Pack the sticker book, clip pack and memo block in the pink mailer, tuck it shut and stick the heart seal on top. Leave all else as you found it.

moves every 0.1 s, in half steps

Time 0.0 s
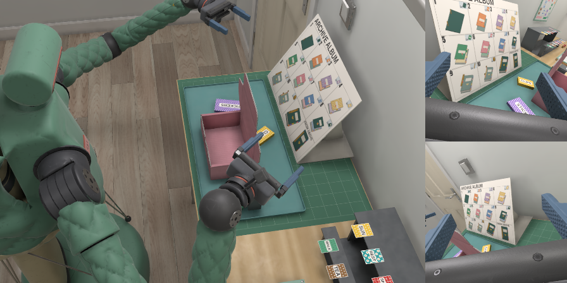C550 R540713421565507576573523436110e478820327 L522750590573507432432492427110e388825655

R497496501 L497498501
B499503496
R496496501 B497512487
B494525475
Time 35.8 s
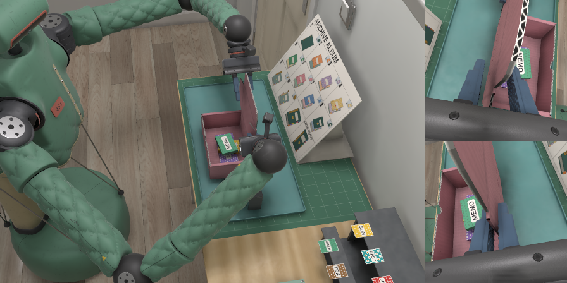C550 R529769480487557581599500516007e444809389 L525763512511571430401500484030e474765661

L486504569
L483504579
L481504580
L471504558
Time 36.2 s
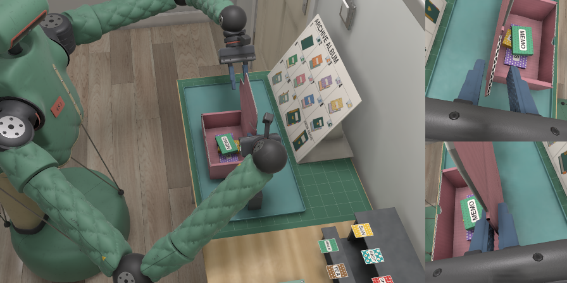C550 R529769480487557581599500516007e444809389 L522764528512571430401501484030e466768674

L459502520
L451498489
L450496474
L457496464e516496478
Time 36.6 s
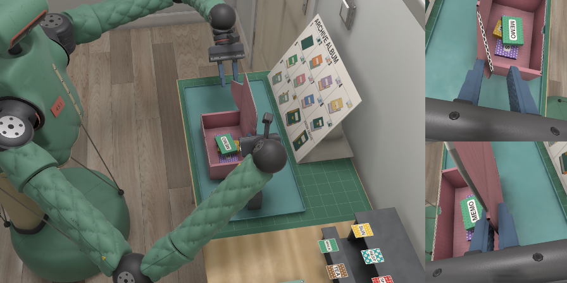C550 R529769480486557581599500517007e444809389 L513765528512571430401501484030e464768677

L467498455e523492470
L479498452
L490496456
R497498501499502496500 L495498471
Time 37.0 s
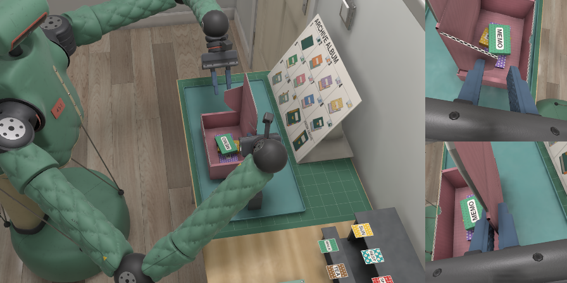C550 R529769480486557581599500517007e445810390 L508765519511571430401500484030e468765672

R491498501502502488500 L490502486501500498500
R487498500503502480500 L485506495500500494500
R483500500502502475500 L480508497501500492500
R481500500504502472500 L477512498501500492500
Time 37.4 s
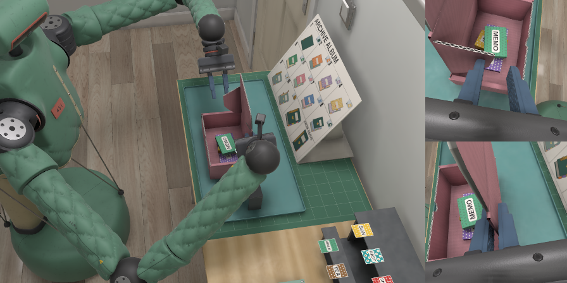C550 R527769480494557582598488516007e442812387 L506767517514571431401504484030e468765671

R479502499505500468500 L478514497501500492500
R479502499506500466500 L480518497501500490500
R479504499506500466500 L478520497501500490500
R479506499506500466500 L477522498501500490500
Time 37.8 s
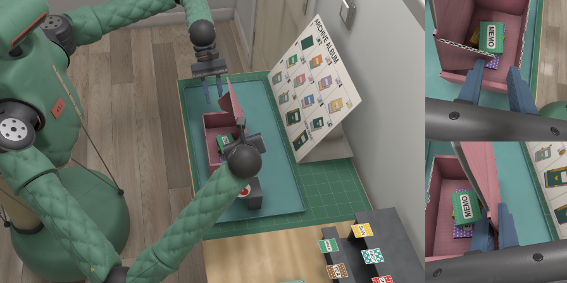C550 R524770479508554584592464515007e434818383 L502771516519570432402511484030e467766672

R479506499506500466500 L482522498501502490500
R481508500505500468500 L484522499501502490500
R483508500506498470500 L485518499501500492500
R485506501505498474500 L487518500500500494500
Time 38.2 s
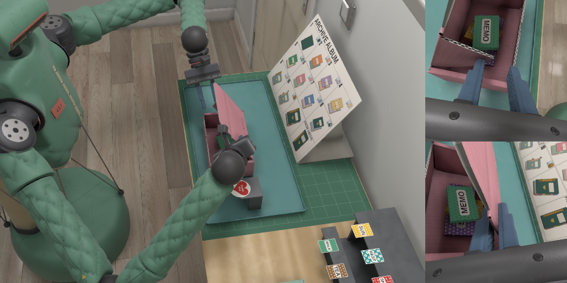C550 R520772479520547586581442513007e427825380 L498776516524570432403518485030e467768673

R489506502503500478500 L490516499500500494500
R491504501503500484500 L495506509502500494526
L496490524
L500464542503500497500
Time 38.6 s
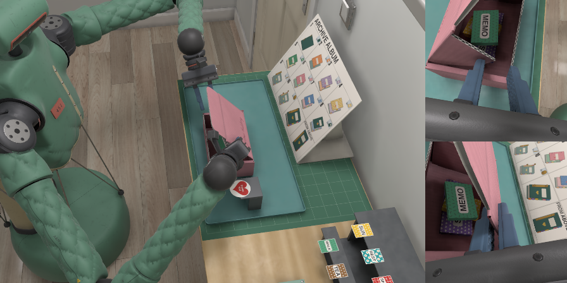C550 R519773479525543587573433512007e423829379 L497777518526570433404521485036e465769675

L506436555503500497500e476470534
Re498498506 L511412546504500495500e481456523
L517402525504498495500e500454500
Re505510510 L519400507504498495500e514454479
